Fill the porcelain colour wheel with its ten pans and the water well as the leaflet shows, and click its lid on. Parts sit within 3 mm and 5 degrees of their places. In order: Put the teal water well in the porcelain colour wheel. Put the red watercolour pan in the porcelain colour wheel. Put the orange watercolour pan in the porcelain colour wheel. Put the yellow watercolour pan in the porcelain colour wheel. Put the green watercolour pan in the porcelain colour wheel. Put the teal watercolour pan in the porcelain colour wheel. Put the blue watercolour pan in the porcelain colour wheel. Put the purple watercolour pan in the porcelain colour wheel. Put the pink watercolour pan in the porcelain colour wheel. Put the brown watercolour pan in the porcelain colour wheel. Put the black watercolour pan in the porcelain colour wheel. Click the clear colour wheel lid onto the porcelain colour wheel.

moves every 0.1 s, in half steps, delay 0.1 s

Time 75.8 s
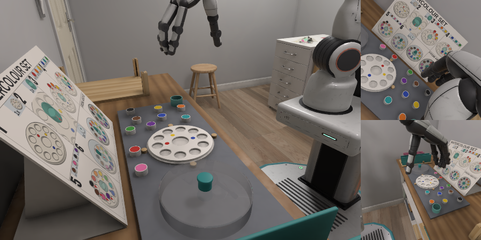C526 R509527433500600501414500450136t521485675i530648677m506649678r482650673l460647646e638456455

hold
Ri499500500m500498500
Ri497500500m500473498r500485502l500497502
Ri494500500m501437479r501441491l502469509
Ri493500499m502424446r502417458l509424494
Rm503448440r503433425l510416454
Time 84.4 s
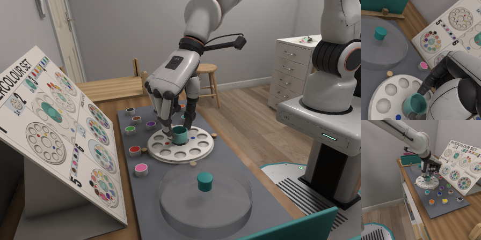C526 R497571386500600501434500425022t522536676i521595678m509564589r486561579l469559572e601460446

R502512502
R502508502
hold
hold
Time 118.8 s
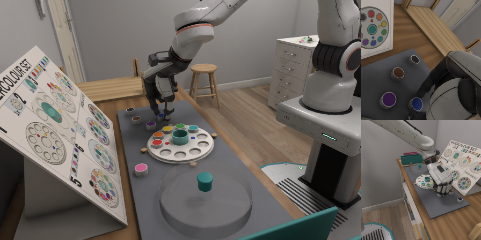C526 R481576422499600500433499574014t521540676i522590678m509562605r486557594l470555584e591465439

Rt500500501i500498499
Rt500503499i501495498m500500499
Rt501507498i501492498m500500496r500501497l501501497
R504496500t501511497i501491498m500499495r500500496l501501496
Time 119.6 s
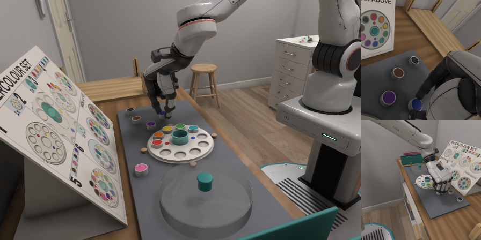C526 R483573421499600501430499571011t521542676i522585678m509562599r486557588l470557580e594463440

R570468426498456500500i501490497m500500496r500501496l500501497
R574488423498452500500m500500496r500501496l500501497
R576500423498452498500m500500496r500501496l500501497
R576502425498452498500m500500496l500501497
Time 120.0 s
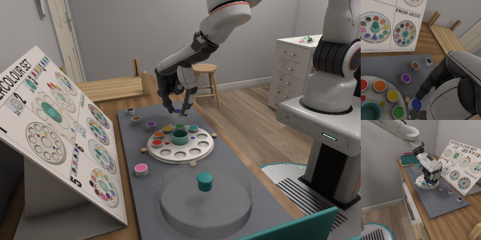C526 R497566406499600501411498546011t521542676i522585678m509562594r486558583l469558575e608458444

R562512438498460498500t501511498m500501497r499502498
R547522452498470498500
R527526474496482498500
R511522491
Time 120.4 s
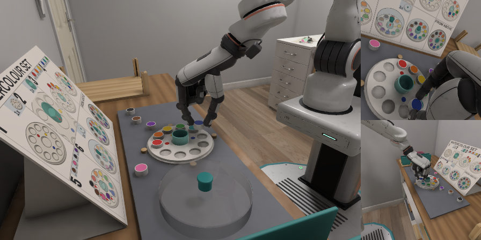C526 R509568393499600501402499520011t521542676i522585678m510563590r486560580l469559573e616457446

R502512500
hold
hold
R500502502
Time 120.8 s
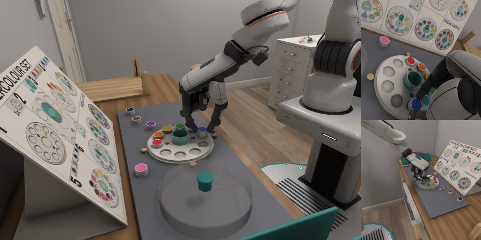C526 R511572391500600500401500515011t521542677i522585678m510563590r485560580l469559573e615457446

R500508502
R500512502
R500510500
R500506500
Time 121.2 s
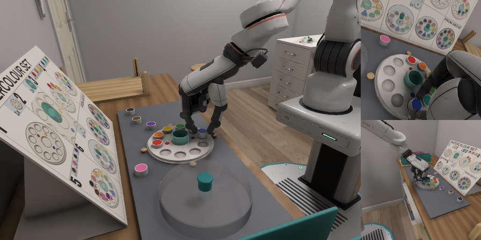C526 R511573391500600500401500515011t521542677i522585678m510563590r485560580l469559573e615457446

hold
R502500502
hold
Rt501508498i501493498r500501499
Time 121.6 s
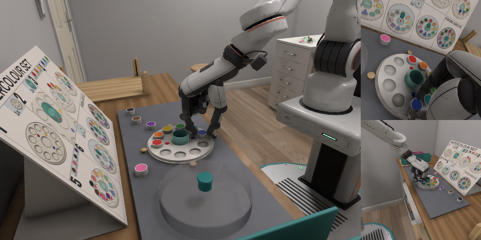C526 R511574391500600500401500515011t521542677i522585678m510563590r485560580l469559573e614457445

R500500502500494500500t500503499i500498499
R500498502500490500500t500499500i500501500r500499500
R502498502500492500500t500499500r500499500
Rt500498500i500502500
